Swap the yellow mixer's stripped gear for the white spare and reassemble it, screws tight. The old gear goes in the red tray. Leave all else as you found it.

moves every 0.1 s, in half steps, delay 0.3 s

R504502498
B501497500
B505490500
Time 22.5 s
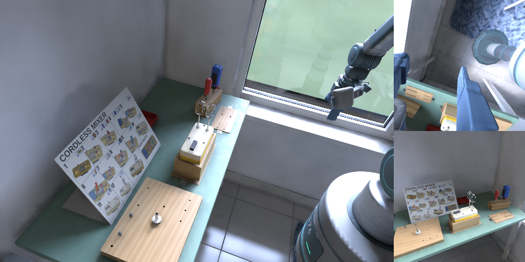C541 R641648460501600502480502402090e644511396

B511481500
B517471500
B521462500
B525455500
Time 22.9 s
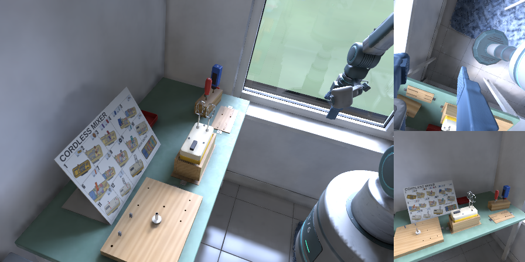C541 R640648464501600502480502402090e642511401

B528450500
B530445500
B531443501
B532442501
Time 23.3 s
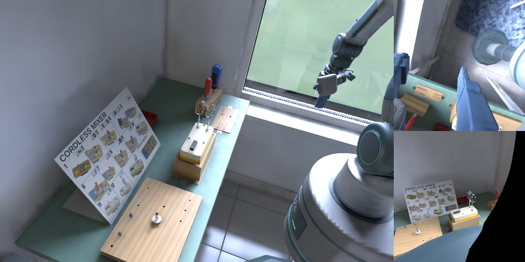C541 R633648485501600502480502402090e635511421

B532443500
B529445499
B527451500
B523459503
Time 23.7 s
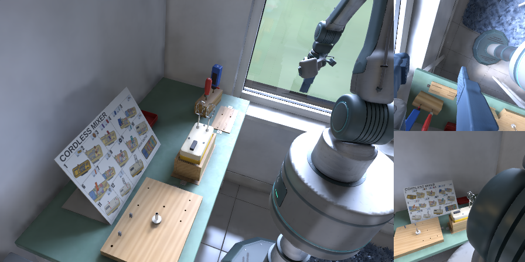C541 R627649515500600501480501402090e626510447

B519466501
B515472500
B511481499
B506491499
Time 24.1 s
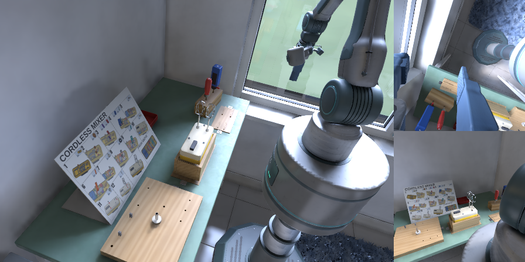C541 R618648531501600502481502402090e616511468

hold
hold
hold
hold
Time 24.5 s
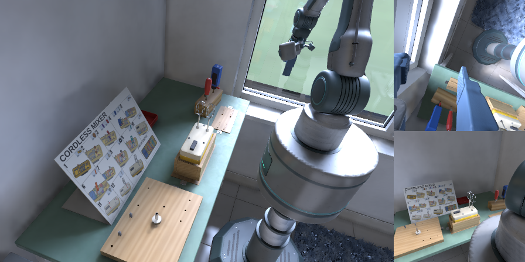C541 R616648538501600502481502402090e614511475

hold
hold
R488496484500500500460
R469496471500502500460
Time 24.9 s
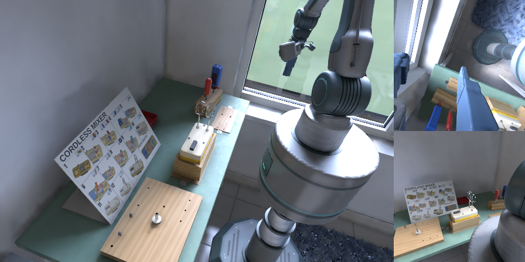C541 R616649538501600502480502402090e614512475

R447494453500502500460
R431492442500502500477
R422492434500502500500
R420492430
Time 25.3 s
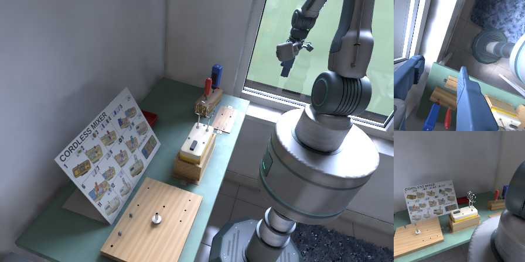C541 R609648533501600501479502402048e611510472

R420492430498504502500
R420492432
R420494432
R420494430500502502500
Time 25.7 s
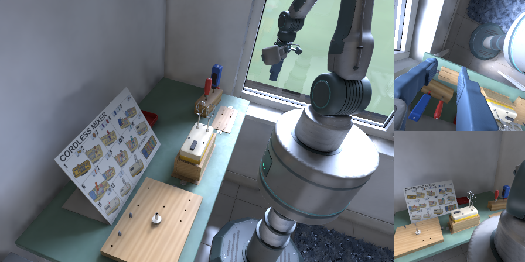C541 R592647518502600502478502403046e604506462

R420492430500504502500
R420492430498504502500
R420492432
R420492432498502504500
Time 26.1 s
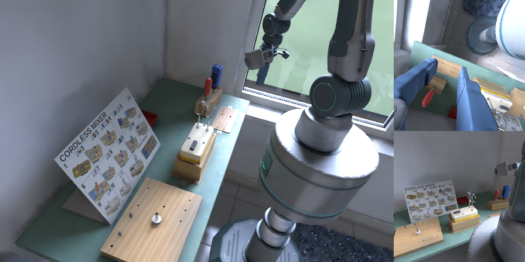C541 R574646504502600502475502403046e598503454

R420492430498504504500
R420492430498504502500
R418492432
R418492432498502502500
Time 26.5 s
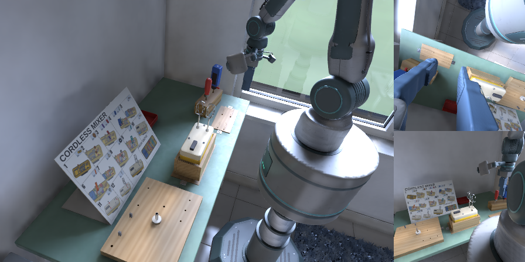C541 R556645489501600501473502404046e592502447

R420492432
R424494436498504502500
R433496446
R447498455
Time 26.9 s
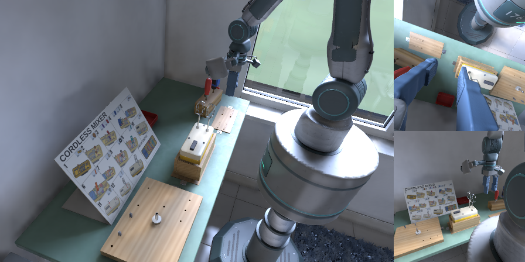C541 R539643474501600501472502404046e586503442

R469504473
R486512486
hold
R500502498
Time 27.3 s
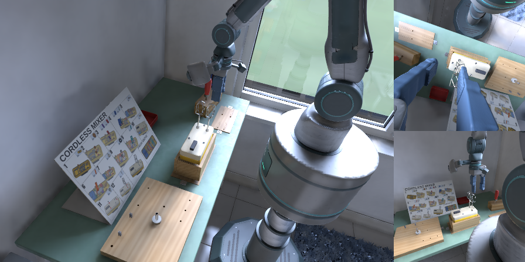C541 R527644465501600501470501405046e580504439

hold
hold
hold
hold
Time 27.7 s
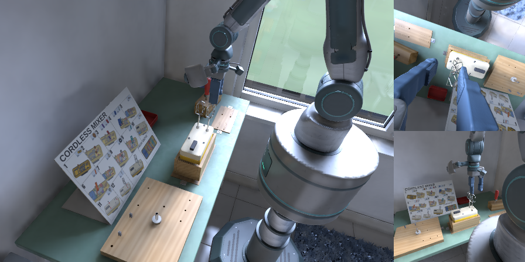C541 R526645464501600500470500405046e578505439

R502496500
hold
R504496498
hold
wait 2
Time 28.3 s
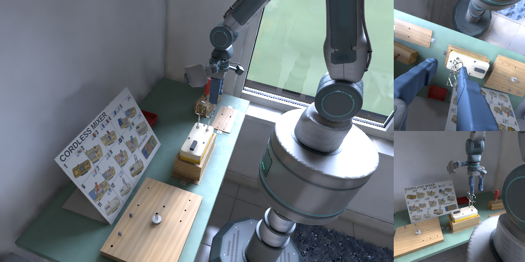C541 R526645464500600500470500405046e579505439

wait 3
R496510496500502502500
R492524492
R488540488500502500500
R488550488500502500500
R494548492
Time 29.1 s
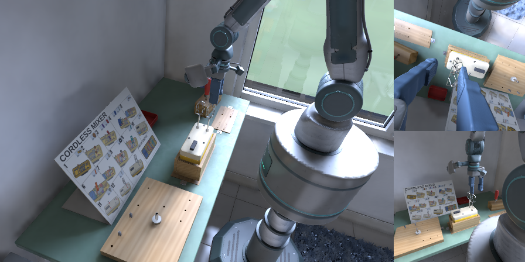C541 R526647464500600500469500405046e576506440

R504502498500500500500
hold
hold
hold
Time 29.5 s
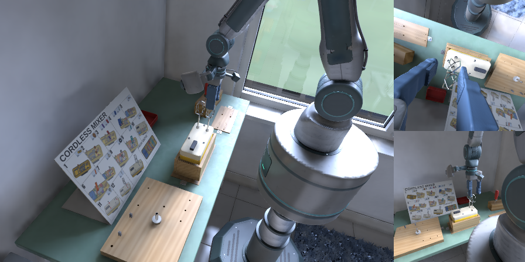C541 R524651463500600500469500405046e573508441

hold
R500504496500500502500
R498512496
R498528496
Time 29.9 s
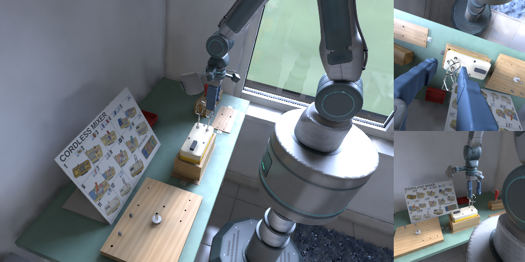C541 R524651463501600500469500405046e572508441

R500538500
R502534504
R504520506
R506508502
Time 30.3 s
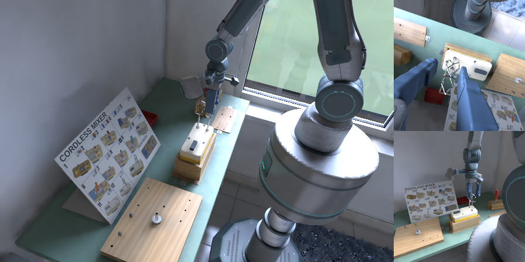C541 R524657462500600500469500405046e567511443

hold
hold
R500498500500500500460
R500498500500500500460
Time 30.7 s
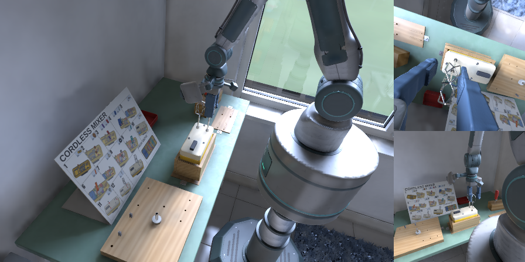C541 R524661463500600500469500405046e565512445

R502498498500500500460
R502498498500500502468
hold
hold
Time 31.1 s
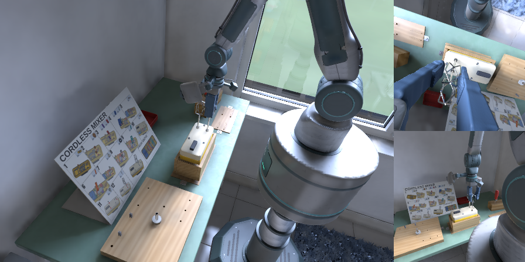C541 R524661463500600500469500405027e565512445

hold
hold
R506494498500454500500
R510492498500422500500
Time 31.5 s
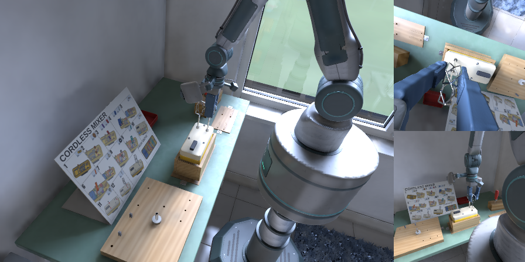C541 R524661463500600500469500405027e565512445

R506492498500484500500
R496492500500566500500
R490494504502604500500
R490494504502596500500
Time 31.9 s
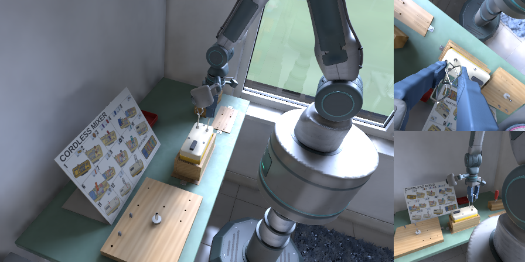C541 R525660463500600500494500400027e566512445

R500494500502518502500
R510494494500434502500
R514494494500394500500
R512494496500404498500
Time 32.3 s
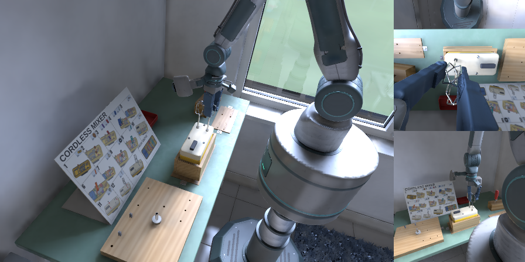C541 R523660464500600500445500416027e565512445

R504494498500484498500
R494494500500566500500
R490494504500604500500
R492494504502596500500
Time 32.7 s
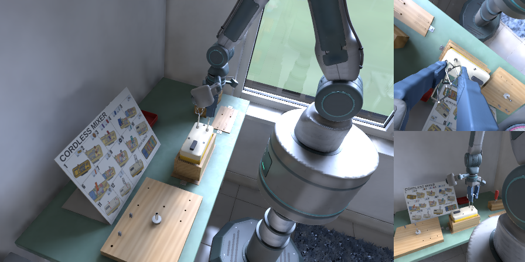C541 R525660463500600500494500400027e566511444

R500494500502518502500
R510492494502434502500
R514490494500394502500
R512492496500404500500
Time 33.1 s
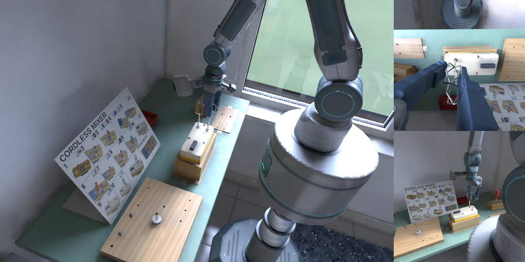C541 R523660464500600500445500416027e566512445

R504494500500482498500
R494494500500566498500
R490494504502606498500
R492494504502596502500
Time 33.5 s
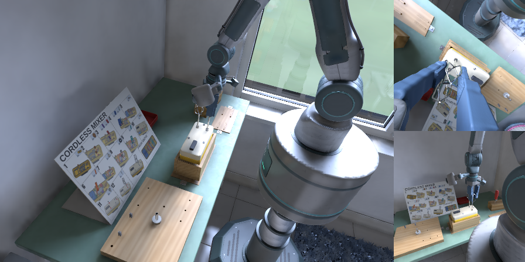C541 R525659463499600500494500400027e567511444

R500494500502518502500
R508494496502440502500
R508494494502440500500
R504494498500478500500
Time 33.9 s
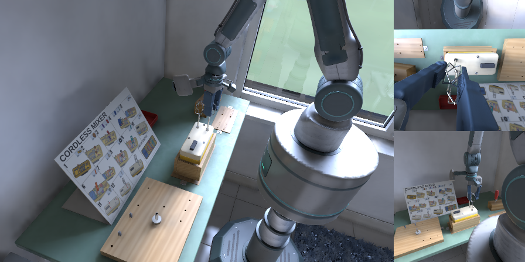C541 R523659464500600500445500416027e566511444

hold
hold
hold
R508494498500454500500
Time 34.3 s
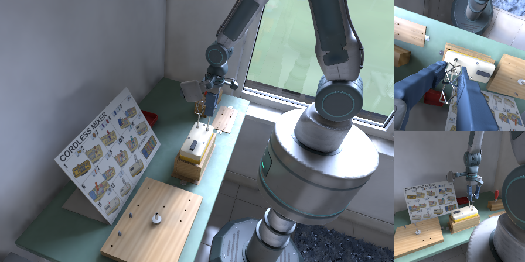C541 R524659463499600500469500405027e567511444

R512494498500422500500
R504494498500484500500
R494494500502566498500
R490494502502604498500
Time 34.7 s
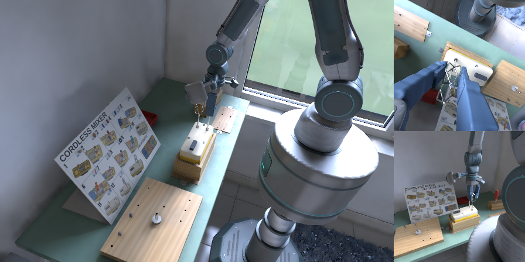C541 R525659463499600500498500400027e567511444

R492496504502596502500
R500496500502518502500
R508494496500442502500
R508494494500442502500
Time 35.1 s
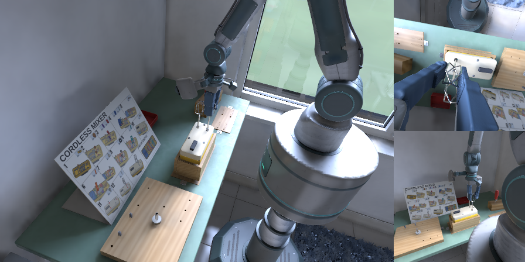C541 R523659464500600500442500419027e566512444

R504496498500478500500
R502496498
R502496498500500500500
R504496498500494500500
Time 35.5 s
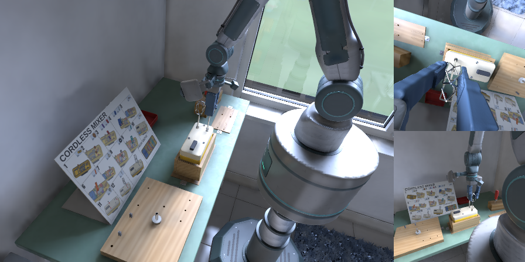C541 R524659463499600500468500405027e567511444

R506492498500466500500
R508488498500448500500
R504482498500490500500
R498480500500548498500
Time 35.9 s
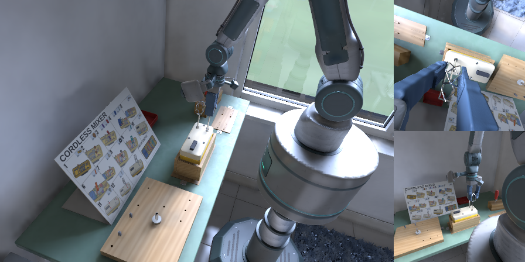C541 R524659463499600500479500402027e567511444

R492480502502576498500
R494478504502568500500
R502472500502512500500
R508474496500458502500
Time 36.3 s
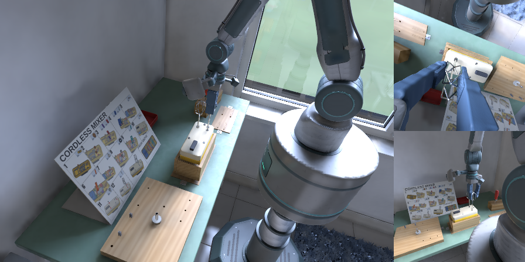C541 R524656463500600500459500409027e569510443

R506484494500458500500
R504494498500484500500
hold
hold
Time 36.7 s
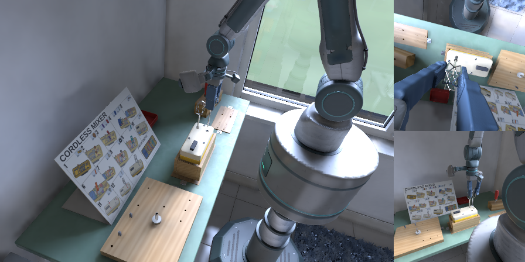C541 R524651463499600501468500405027e573507441

R502478498
R500460496
R492450484
R481456470
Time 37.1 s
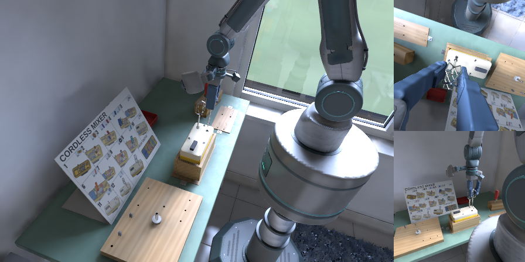C541 R524650463499600500468500405027e574507441

R465480451
R450506435
R442520423
R438524419498500500500
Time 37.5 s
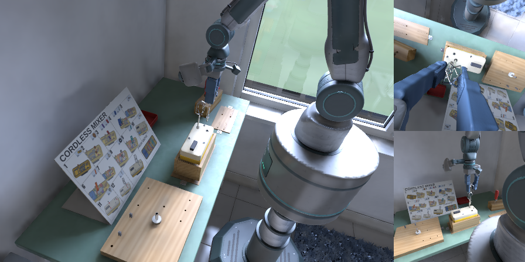C541 R520642457499600501468501405027e578504436

R440526417
R440528417
R440530417
R440534419
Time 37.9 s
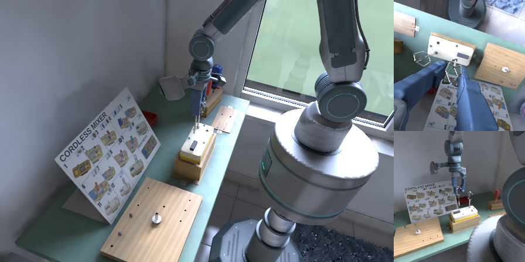C541 R506647440501600501468501405027e566509430

R440540421
R442542423
R442542423
R442542423
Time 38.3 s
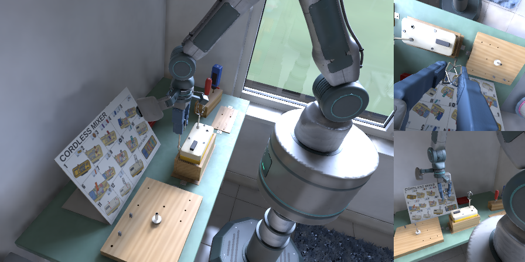C541 R493655422501600501468501405027e553517422

R442544423
R440544423
R442544425
R444542429
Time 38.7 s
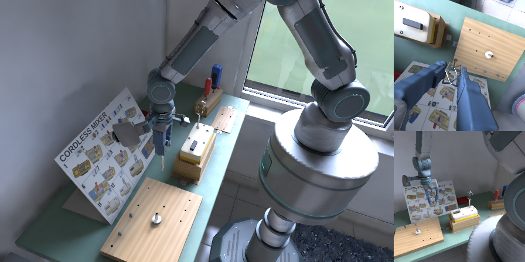C541 R480664405501600500468501405027e542528413

R453542441
R465540455
R481534476
R494524492
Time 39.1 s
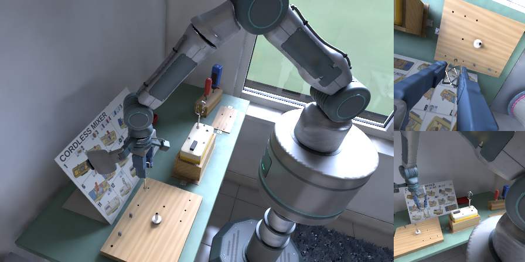C541 R468674389501600500468501405027e532541404

R502510500
hold
R502498502
hold
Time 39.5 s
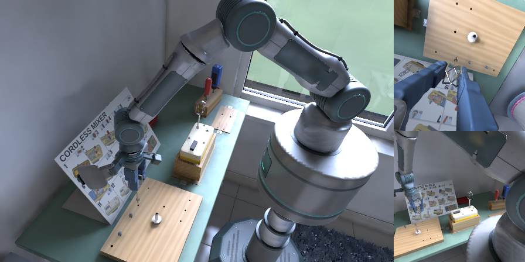C541 R465680386500600500468500405026e529546402

R502498502
hold
R504496502
R504496504
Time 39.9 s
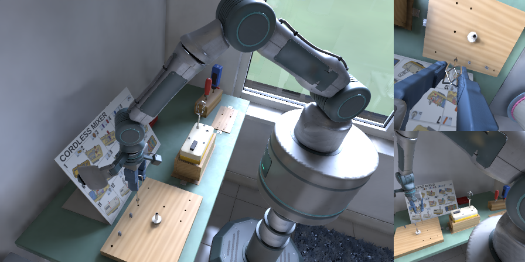C541 R465680386500600500468500405026e529546402

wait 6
R502498500
R502502498
R502506498
R500508498
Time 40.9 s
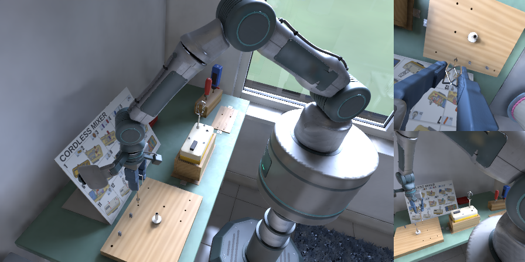C541 R465680386500600500468500405026e529546402

R500508498
R502508500
R502508502
R502508502
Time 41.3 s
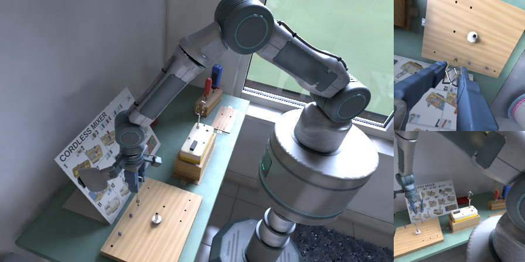C541 R465683385500600500468500405026e528548402

R502508502
R502508502
R502508502
R502508500
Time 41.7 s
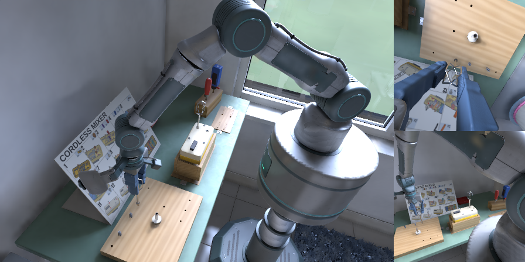C541 R465685385500600500468500405026e527549401

R502506500
hold
hold
R502498502500498500519
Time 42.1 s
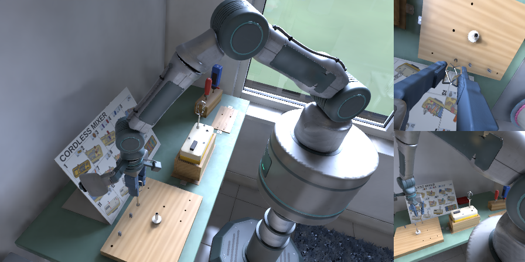C541 R465687385500600500468500405027e526551401

hold
hold
hold
hold
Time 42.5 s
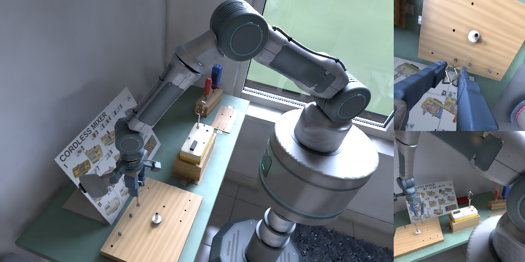C541 R465687385501600500469500405041e526551401

R502498498
R500498496
hold
hold
hold
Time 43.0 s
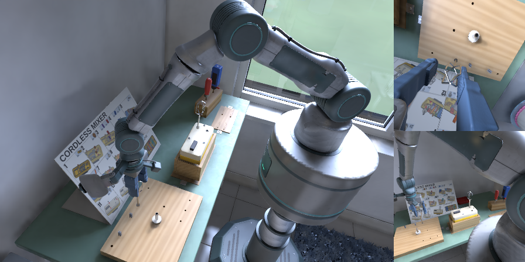C541 R465688385500600500469500405046e526551401

hold
hold
hold
R502478502
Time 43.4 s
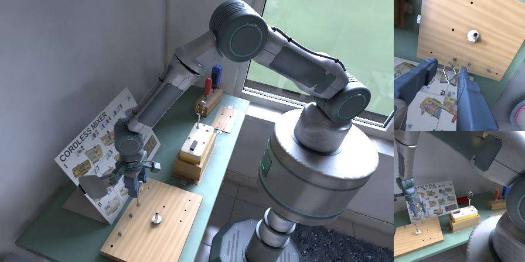C541 R465688385500600500469500405046e526552401

R502458502
R502432500
R504418502
R510418512
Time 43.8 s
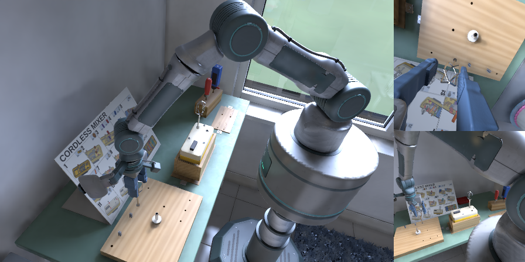C541 R465685385500600500469500405046e528549401

R519430528
R529450549
R542464567
R550470579
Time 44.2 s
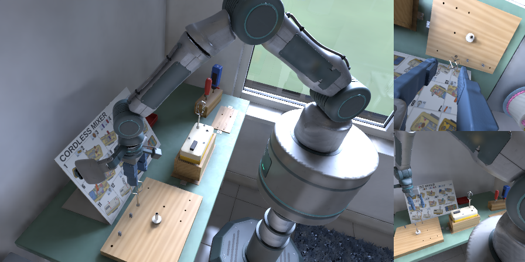C541 R466669386500600500469500405046e535537404

R552470581
R554470583
R554470583
R554470585
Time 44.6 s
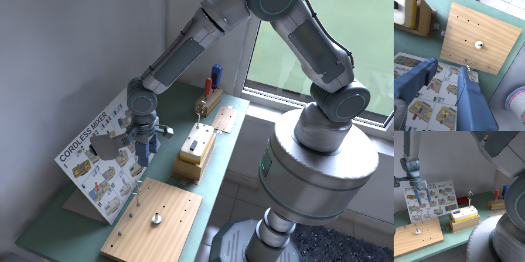C541 R475661401500600500469500405046e542527413

R552470585
R552470583
R554470583
R554470583
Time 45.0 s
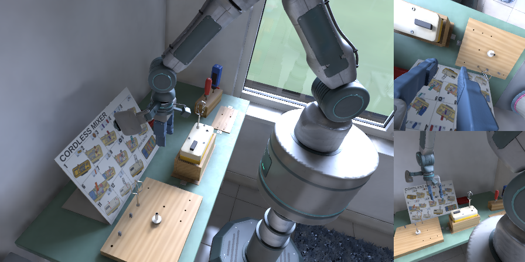C541 R486655419500600500469500405046e551519422

R552470585
R552470583
R552472583500500500500
R552476583
